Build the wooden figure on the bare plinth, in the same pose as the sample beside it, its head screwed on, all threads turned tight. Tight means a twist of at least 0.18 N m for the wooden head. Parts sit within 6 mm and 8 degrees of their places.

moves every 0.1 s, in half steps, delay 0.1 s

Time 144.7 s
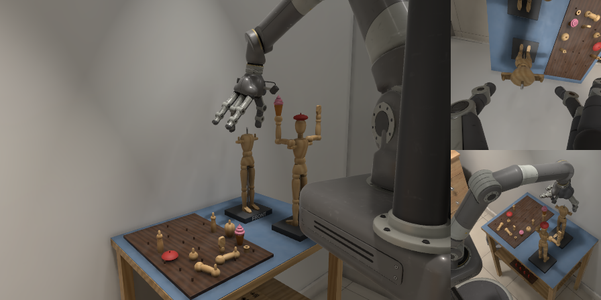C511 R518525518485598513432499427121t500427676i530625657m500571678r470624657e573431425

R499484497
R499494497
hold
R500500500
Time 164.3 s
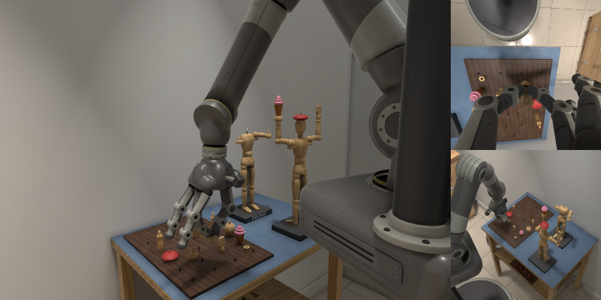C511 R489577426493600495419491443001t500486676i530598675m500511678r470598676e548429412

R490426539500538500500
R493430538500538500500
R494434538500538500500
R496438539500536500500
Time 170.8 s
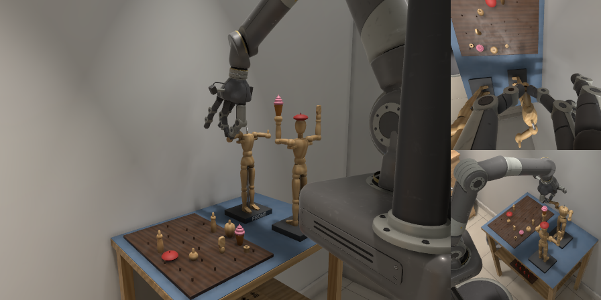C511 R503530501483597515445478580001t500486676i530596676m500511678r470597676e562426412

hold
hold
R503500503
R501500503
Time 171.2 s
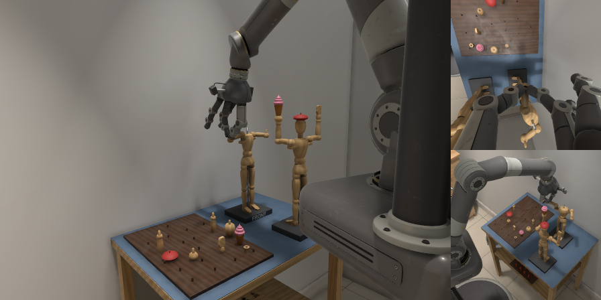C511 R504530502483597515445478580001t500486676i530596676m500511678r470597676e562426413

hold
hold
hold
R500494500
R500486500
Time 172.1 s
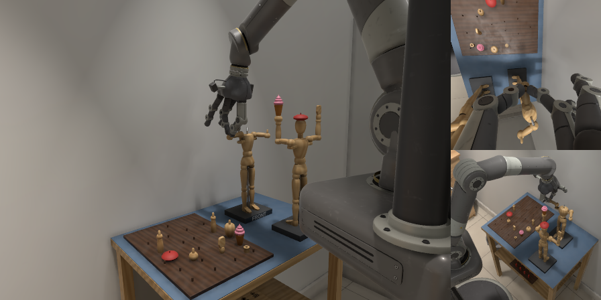C511 R504528502483597515445478580001t500486676i530596676m500511678r470597676e562425412

hold
R502502501498496506500
R504502501493492512500
R508504503493492514500
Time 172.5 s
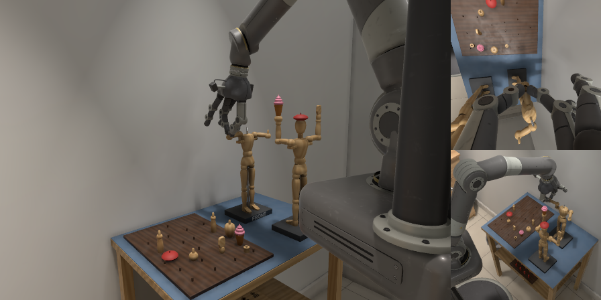C511 R503528502482597514444478580001t500486676i530596676m500511678r470597676e563425412

R507504505493494514500
R505504504492494516500
R504502506493492514500
R505504504495496509500
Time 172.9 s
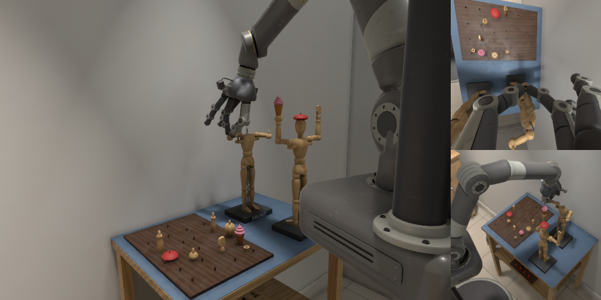C511 R504529502470595507442476578001t500486676i530596676m500511678r470597676e567426415

R502508501
R500510500
R502510501
hold
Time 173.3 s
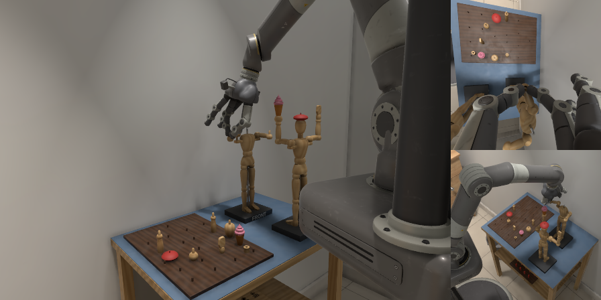C511 R504530502467594505442476578001t500486676i530596676m500511678r470597676e568427417

R500504500
R500502500
R500502500
R502502501
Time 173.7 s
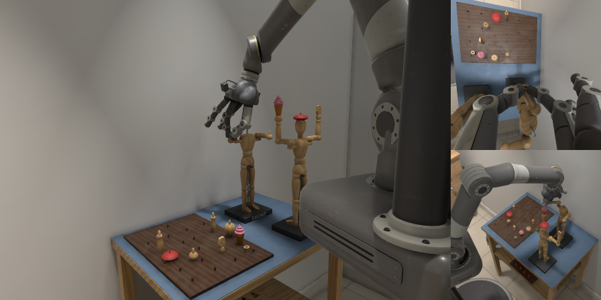C511 R505531502467594505442476578001t500486676i530596676m500511678r470597676e568427418

R500502500
R500502500
hold
hold
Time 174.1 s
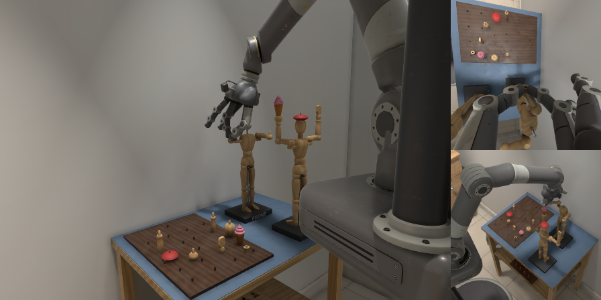C511 R505531502467594505442476578001t500486676i530596676m500511678r470597676e568427418

hold
R501496503492500505500
R503492503484500509500
R504490506479500511500
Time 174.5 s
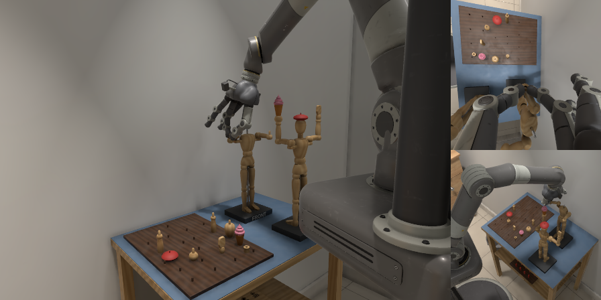C511 R505531502465594501442477579001t500486676i530596676m500511678r470597676e568428419

R504490508476500513500
R502490507479500511500i500499500m500487495r500499500
R504492508481500510500m500486494
Rt500508497m500488495r500499500
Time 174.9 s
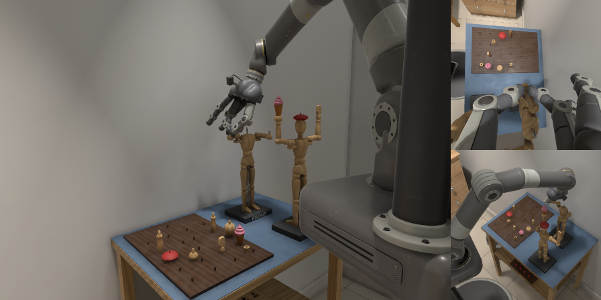C511 R505529504457589486444485581001t500486676i530595676m500511678r470596676e571432426

R500500500495500502500t500505498i500499500m500492497r500498501
Rt500504499i500502499m500494498r500501499
Ri500505498r500504498
Ri500506497r500505497
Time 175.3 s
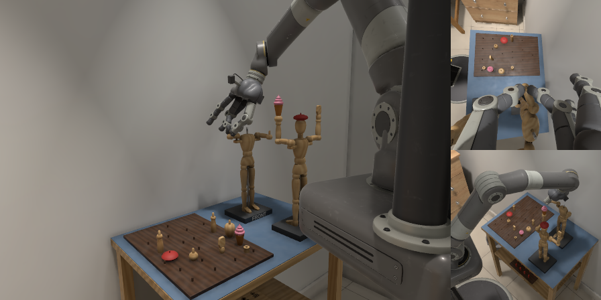C511 R505528504455588483444487582002t500486676i530595676m500512678r470596676e571434429

R501502498503500499500t500505498i500505497m500493497r500505498
R501506498504500500500
R501508498504500500500
R501508498505500498500
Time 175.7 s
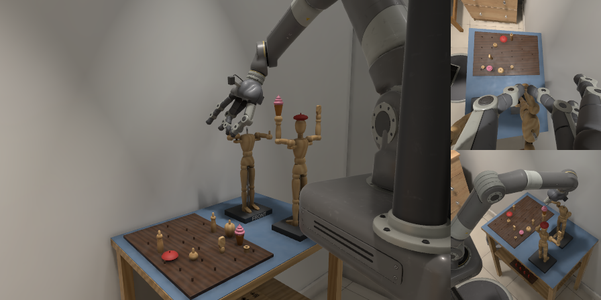C511 R505529504456588485444486582002t500486676i530601673m500512678r470602673e571434429

R501508498505500498500i500502500r500501499
R499506497504500500500
hold
R500502500
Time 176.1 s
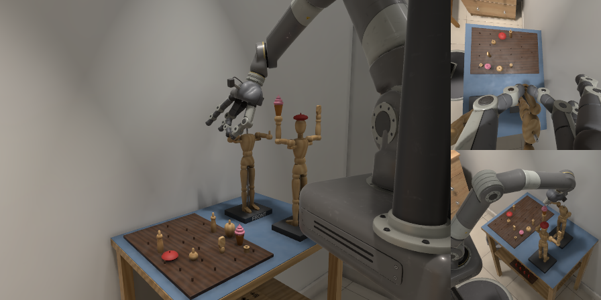C511 R505531503456589488444484581002t500486676i530603673m500512678r470602673e571433427

hold
Ri500501499
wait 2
Rt500502499i500499500m500496499
Rt500501500i500499501m500499500
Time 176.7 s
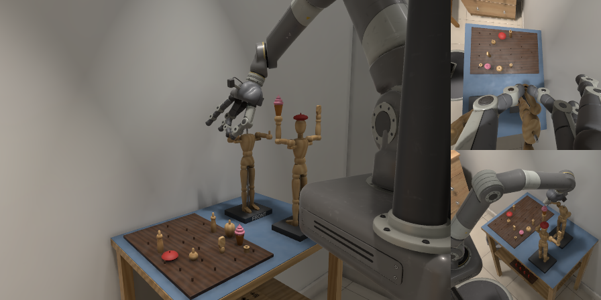C511 R505531503456589488444484581002t500486676i530604672m500512678r470602672e571433427

Rt500499500m500501500
Rt500497500m500503500
Rt500496500m500504500
Rt500492500i500505497m500507500r500505497
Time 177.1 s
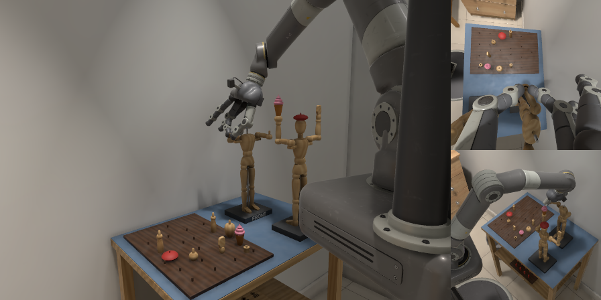C511 R505531503456589488444484581005t500485676i530603673m500514679r470602672e571433427

Rt500485500i500513491m500514500r500513492
Rt500487500i500514490r500517489
Ri500514490r500515489
Ri500511492r500510492
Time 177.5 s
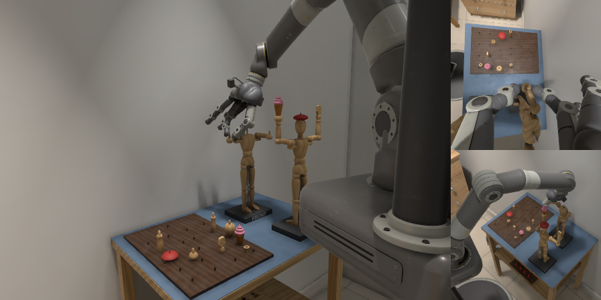C511 R505531503456589488444484581028t500473676i530613666m500525679r470613666e571433427

Ri500508494r500506495
Rr500504497
R502498501501498496500
R500494504505494491500i500501499
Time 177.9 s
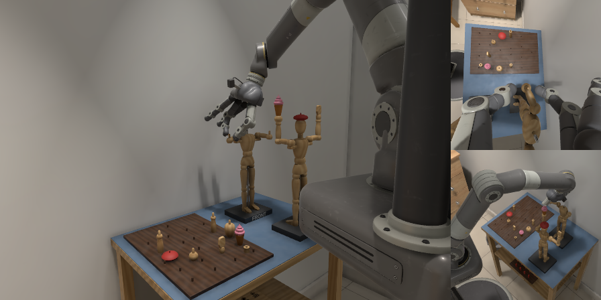C511 R505531503456589488444484581036t500469676i530623658m500529679r470624658e571433427

R499490508507490486500i500501499
R500492513509486480500
R503498520512484474500
R506504525512482473500
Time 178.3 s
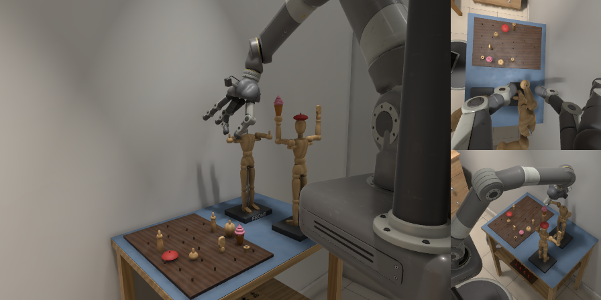C511 R506529505467594489437486576036t500469676i530624657m500529679r470625657e568433427

R506506525512482473500
R506508525512482473500
R504512523511484476500
R503514520508486479500
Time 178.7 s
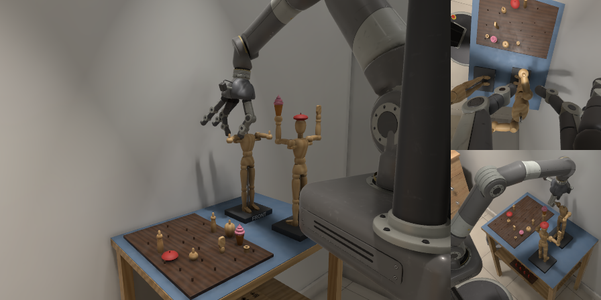C511 R508531511487599495425494566036t500469676i530625657m500529679r470625657e561437430

R505514517506490483500
R503510510505494491500
R500506504503498497500
hold
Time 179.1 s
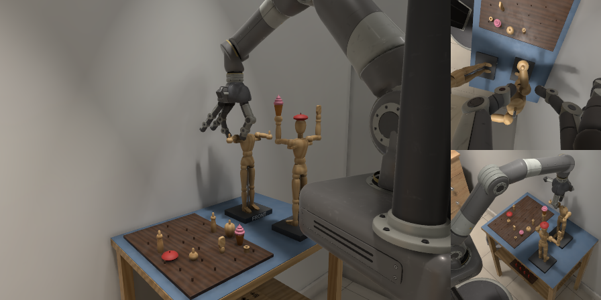C511 R508534514499600499420500559036t500469676i530625657m500529679r470624657e556439432

R502500501501500498500
hold
hold
R501504498t500506500m500493500
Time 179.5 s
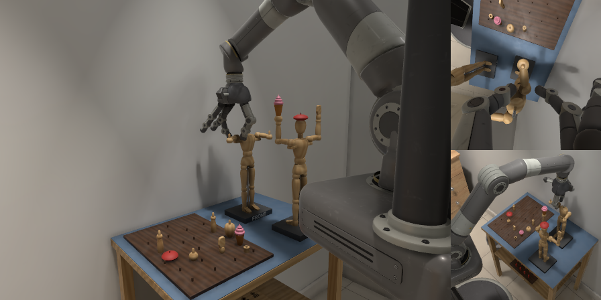C511 R509534515500600500419501559036t500469676i530625657m500529679r470624657e556439432

R501508498
hold
Rt500506500m500493499
Rt500506500m500493499
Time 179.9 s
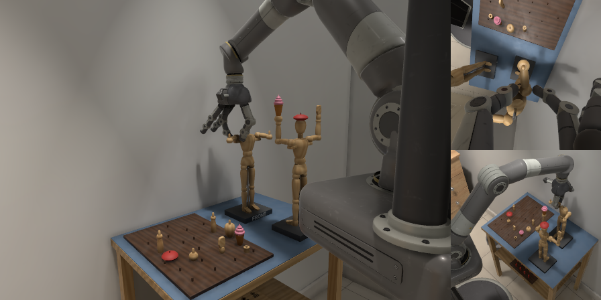C511 R509535514500600500419500559025t500474676i530625657m500523679r470624657e556439432

Rt500501499m500497499
R501500498500506500500t500504498i500498502m500493497r500499501
R503500497500512500500t500507497i500494505m500487495r500495504
R505500493500518500500t500510496i500493506m500484494r500491508
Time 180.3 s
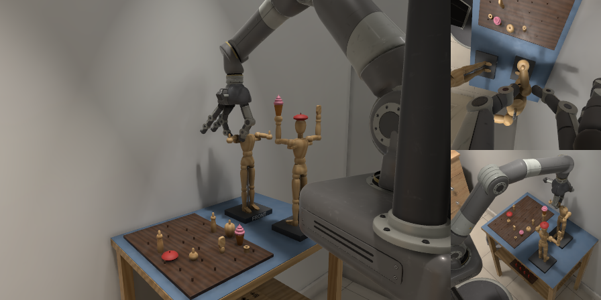C511 R509535514500600500421500561022t500475676i530625657m500521679r470624657e555439431

R505500491500524500500i500493506
R507500492500526500500t500510497i500492506r500492506
R507500492500528500500i500492506r500492506
R507500494500524500500i500492506r500492506
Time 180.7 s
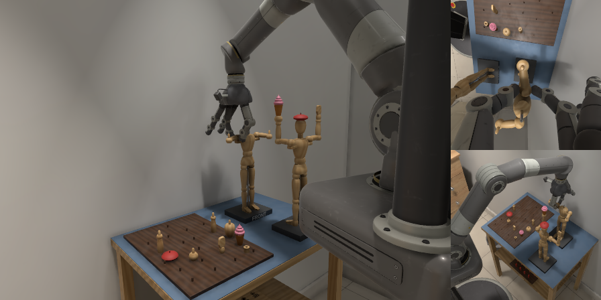C511 R510535513500600500432500573020t500476675i530617664m500520678r470616665e555438430

R506498496500518500500i500492505r500492505
R503498497500510500500i500493504r500496503
R503500499500504500500i500497502
Ri500495503r500498501
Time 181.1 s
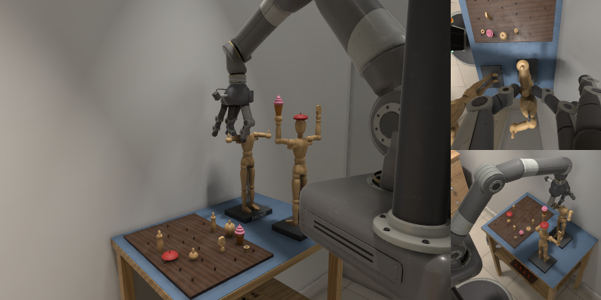C511 R511535512500600500443500582020t500476676i530606671m500520678r470606671e555437428

Ri500495503r500501500
Ri500497501
Ri500498501
Ri500498501
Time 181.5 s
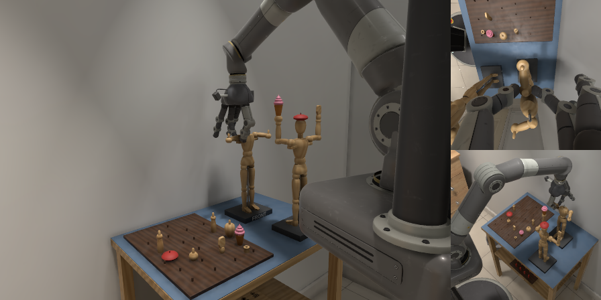C511 R511535512500600500443500582020t500476676i530602674m500520678r470605673e555437428

R499500502500502500500i500496502
R497500501500504500500
R497500501500504500500
hold
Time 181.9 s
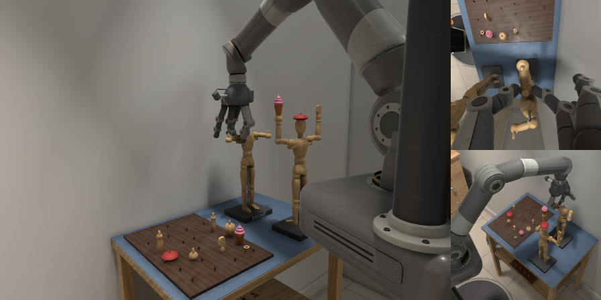C511 R511535512500600500445500583020t500476676i530599675m500520678r470607671e555437428

Ri500498500
hold
Rt500507497i500499500m500489496r500501499
Rt500502499i500501500m500496499r500501500
Rt500499500i500502500m500501500
Rt500498500m500502500r500501499
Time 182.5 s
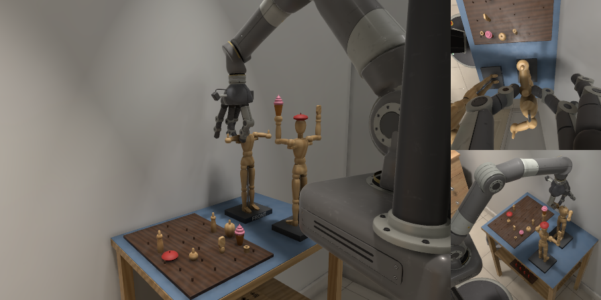C511 R511535512500600500445500584021t500476676i530597675m500520678r470606672e555437429

Rt500497500m500503500
Rt500496500m500504500r500499501
Rt500493500i500513492m500507500r500509494
Rt500496500i500516490r500513491
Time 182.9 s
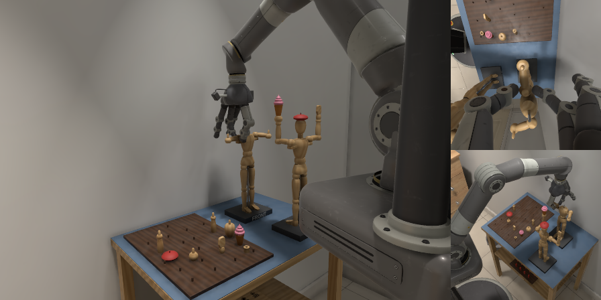C511 R511535512500600500445500584027t500473676i530598675m500523678r470606671e555437429

Ri500516490r500509493
Ri500515489r500506495
R500496500i500512491r500505496
R497482497i500509493r500507494
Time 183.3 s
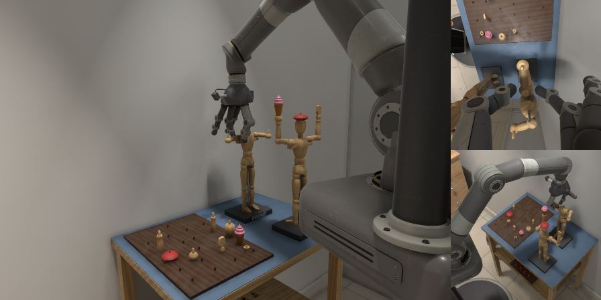C511 R511535512500600500445500584036t500469676i530615665m500529678r470614666e555437429

R495466490r500506495
R492446476500506500500r500505496
R492434459500512500500i500501499r500505496
R498440437500516500500
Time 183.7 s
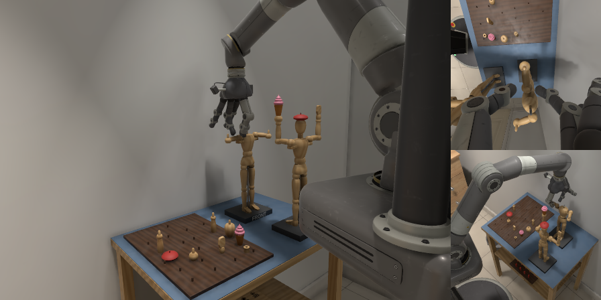C511 R510528509500600500447500585036t500469676i530623658m500529678r470618663e555435425

R505456417500520500500r500505496
R510482403500524500500
R513506396498528499500
R514526399498530499500r500502498
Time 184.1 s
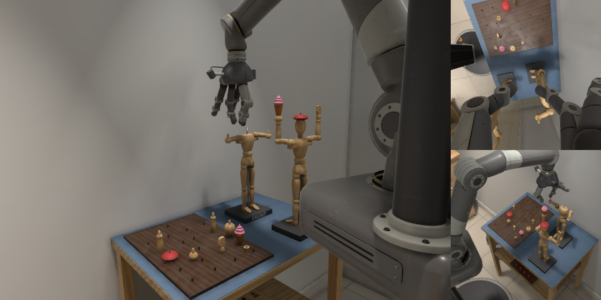C511 R510519492500600501460499592036t500469676i530623658m500529678r470623659e560425410

R513540402498532499500
R510552408498534499500
R509560412498534499500r500503497
R506570419498534499500
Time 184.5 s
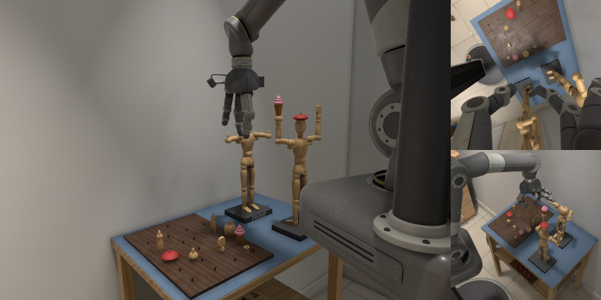C511 R513527471500600501484499599036t500469676i530623658m500529678r470622659e564419395

R506576426498536499500
R505584436499536502500
R505590446499534502500
R503598456500534500500
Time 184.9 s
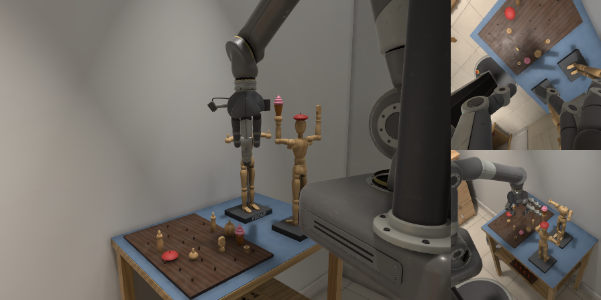C511 R514544454500600500511500599036t500469676i530623658m500529678r470622659e565418391

R501602468500534500500
R499604478500532500500
R500604489500528500500
R497598497500524500500
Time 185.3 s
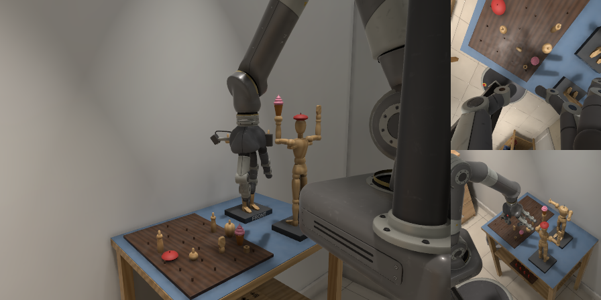C511 R515566447501600500536500593036t500469676i530623658m500529678r470622659e557422399

R497590503502520501500
R494576504501516503500
R495562502501512503500
R497546503502508501500
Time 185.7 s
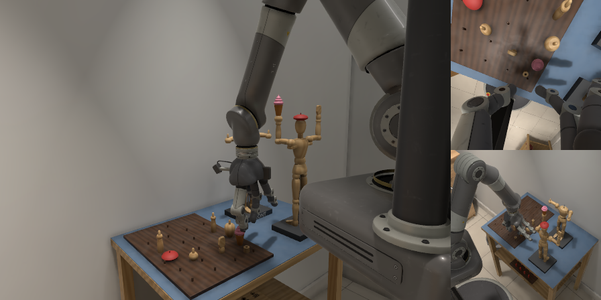C511 R514586447501600499550500587036t500469676i530623658m500529678r470622659e545430412

R497534501502506501500
R496520500
R497508501
R500502500
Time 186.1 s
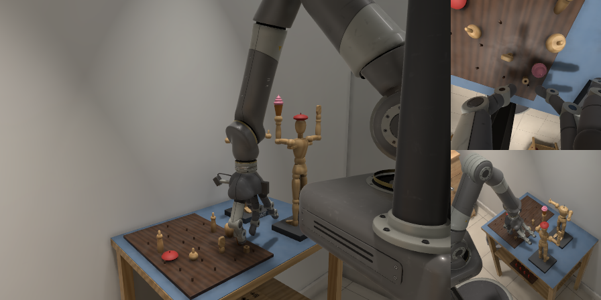C511 R513594447500600500554500584036t500469676i530623658m500529678r470622659e540435416

R500500500500500500500
hold
hold
R500508500t500504500m500495500r500502498
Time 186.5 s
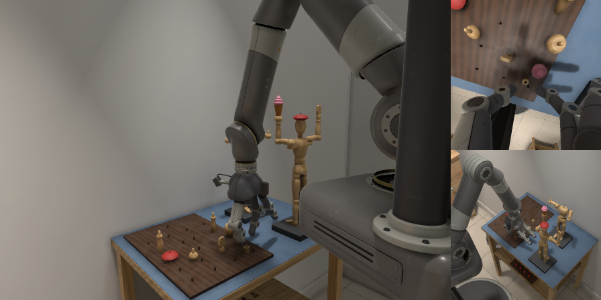C511 R513595447500600500554500584036t500469676i530623658m500529678r470622659e540435417

R500516500t500503500i500501499m500495499
R500522500t500503500m500497500
R500526500t500503500m500496499
R500526500t500506498i500498501m500491497r500499500
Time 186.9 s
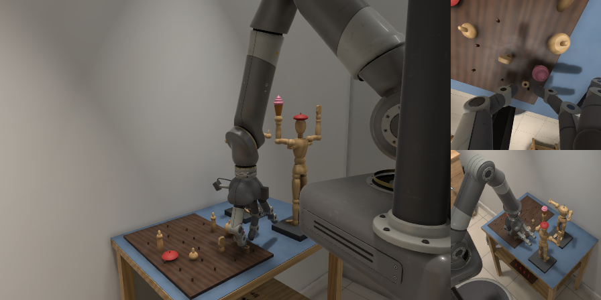C511 R513598447500600500554500584030t500472676i530623659m500525678r470621660e538437418

R499522502t500502500i500502498m500497500r500503497
R500516500t500499500i500504496m500502501r500505496
R500510500t500498501i500505496
R501506498i500505496r500505496
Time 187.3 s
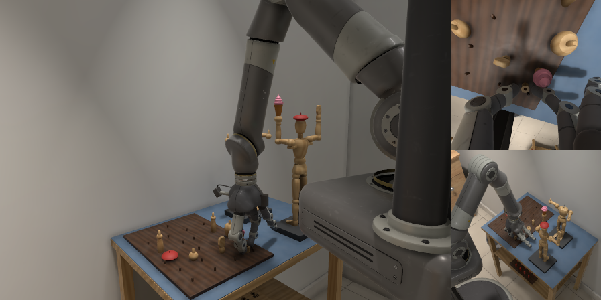C511 R513603447500600500554500584024t500474675i530621661m500522678r470621660e536441421

Ri500504496r500502498
Ri500502498
Ri500502498
Rr500502498
